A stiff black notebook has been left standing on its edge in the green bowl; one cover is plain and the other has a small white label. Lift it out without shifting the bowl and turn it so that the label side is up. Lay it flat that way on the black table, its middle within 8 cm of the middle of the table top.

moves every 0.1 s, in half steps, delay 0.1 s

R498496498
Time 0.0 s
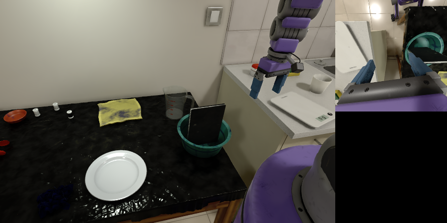C536 R590595411500600501408500460094e585480380

R494498496500496500500
R486500496500488500500
R476500497500478500500
R468500499500470500500
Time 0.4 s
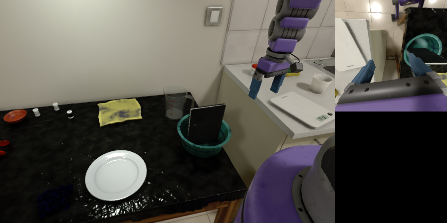C536 R587595411500600500412500452094e584480380

R462500497500464500500
R458500497500464500500
R456500499500464500500
R456500499500464500500
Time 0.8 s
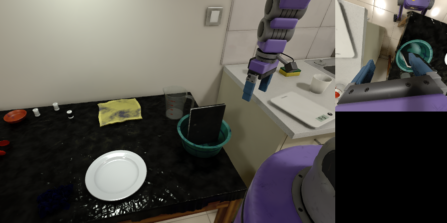C536 R579596411500600500428500430094e578481381

R454502497500464500500
R454502497502464500460
R452502499502464500460
R452500499500464500460
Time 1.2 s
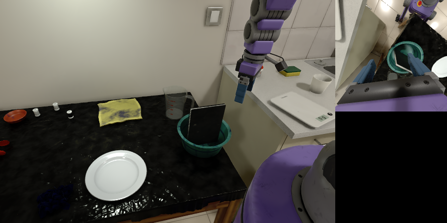C536 R569597410500600500450501413080e571481381

R452502499500464500466
R450502499500464502500
R450502499500466502500
R452504499500466500500
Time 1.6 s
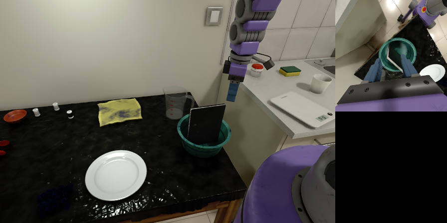C536 R557598411500600500478500402046e564482382

R450504497500464500500
R450504497500464500500
R452506497500464500500
R456508499500464500500
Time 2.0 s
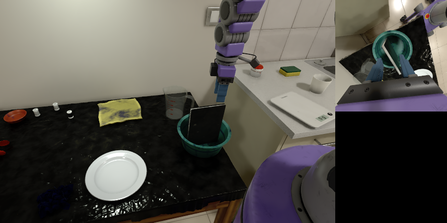C536 R548600410501600500502500400046e556484382

R460508499500466502500
R466508497500472502500
R474508497500478500500
R482508497500484500500
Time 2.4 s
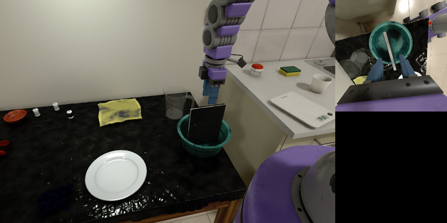C536 R540602410501600500524500403046e551487383

R490506498
hold
R502498500502500500500
R502496500
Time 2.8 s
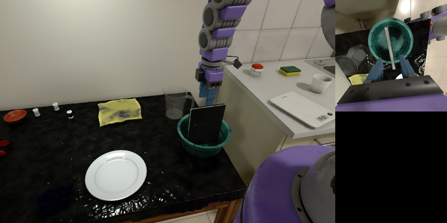C536 R539603410501600500527500404046e550488383

hold
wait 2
R502496498
R502494496
hold
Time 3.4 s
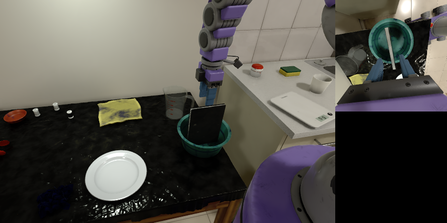C536 R539603410500600500527500404046e550487383

hold
R502502500
R510524498
R518546499498498502500
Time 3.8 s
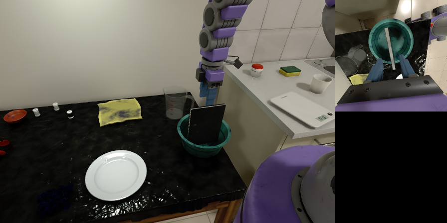C536 R540605410501600500527500404046e551489384

R518560501
R512560500500500500460
R506546498502500500460
R502526498502500500460
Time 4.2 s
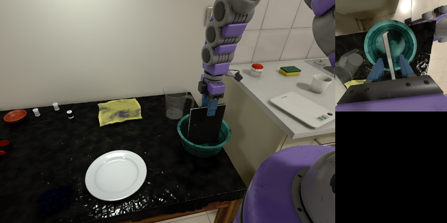C536 R542619410500600499528499404030e552500388

R502506500502500500466
hold
hold
hold
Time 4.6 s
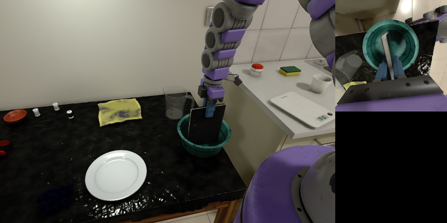C536 R542619411500600500528500404016e552501389

hold
hold
hold
R500494498
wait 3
R500480498
R500462498
R500440500
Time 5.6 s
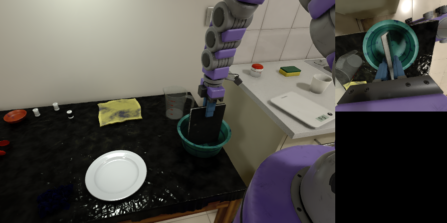C536 R542615410500600500528500404016e552497388

R500428500
R500422498500498500500
R500422498500496500500
R500424498500494500500
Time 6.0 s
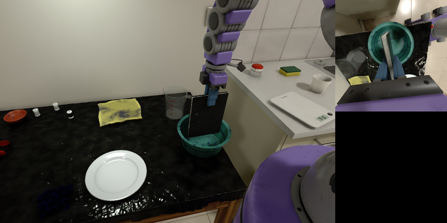C536 R542600411500600500529500404016e555485382

R500426498500494500500
R500436500
R500452500500498500500
R502474498
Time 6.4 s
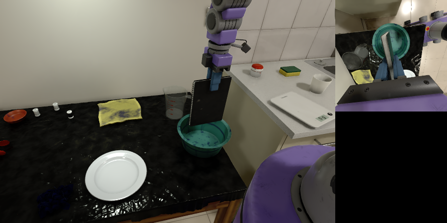C536 R542588411500600500532500405016e556476377

R500488500
hold
hold
hold
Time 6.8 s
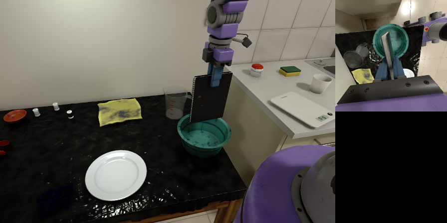C536 R542586411500600500532500405016e556475377

hold
Re490500502
R502496498e482498501
Re480498499
Re480500499
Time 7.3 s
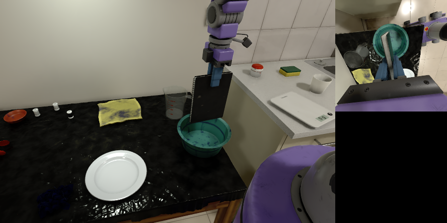C536 R542586411500600500532500405016e554475377

Re480502499
R502494498e480502499
Re480502499
R502496498e480502497
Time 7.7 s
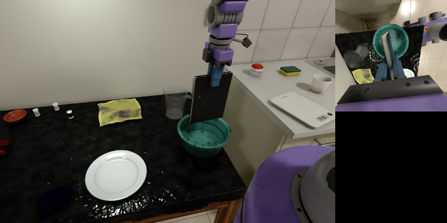C536 R542586411500600500532500405016e550475376

Re480504497
Re480506495
hold
Re482506495
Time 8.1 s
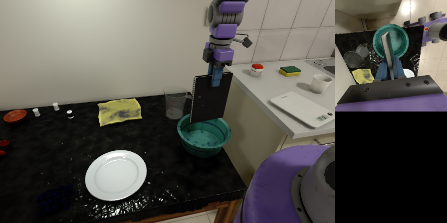C536 R542586411500600500532500405016e546475375

Re476508493
R502496498e478510493
R502496498e482512493
Re484510492
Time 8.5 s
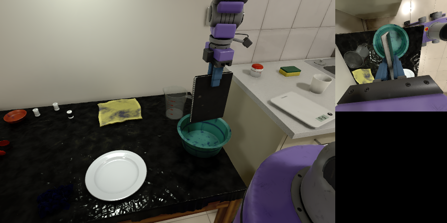C536 R542586411500600500533500405016e542477372

Re482512491
R504496498e484512492
R504496498e484518490
Re484518488
